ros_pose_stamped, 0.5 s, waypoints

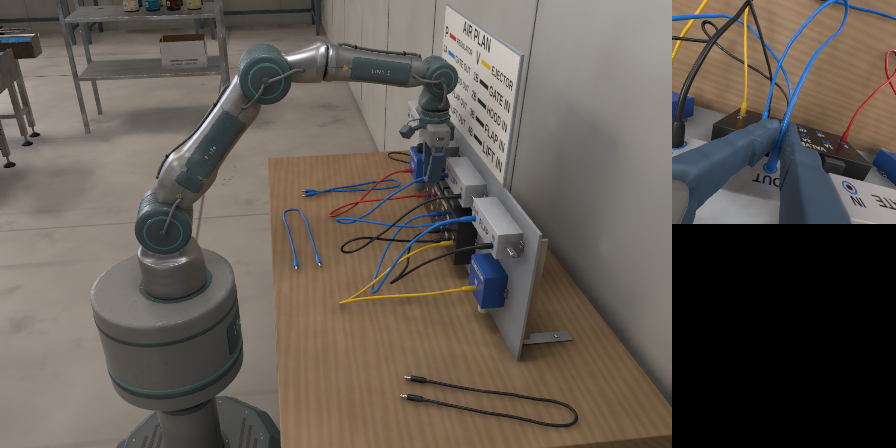R 646 97 1023, 0 -1 -100, -10 100 -1, 7. Base. Camera 415 -1222 1663, 0 87 -50, 100 -1 -1
pose: {position: {x: 0.6460, y: 0.0974, z: 1.0228}, orientation: {x: -0.050, y: 0.999, z: -0.003, w: 0.001}}
gripper: {position: 0.0071}
base: {forward: 0.0000, left: 0.0000, turn_left: 0.000}

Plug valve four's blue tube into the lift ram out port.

pose: {position: {x: 0.6481, y: 0.0980, z: 1.0209}, orientation: {x: -0.050, y: 0.999, z: -0.003, w: -0.001}}
gripper: {position: 0.0202}
base: {forward: 0.0001, left: 0.0000, turn_left: 0.000}
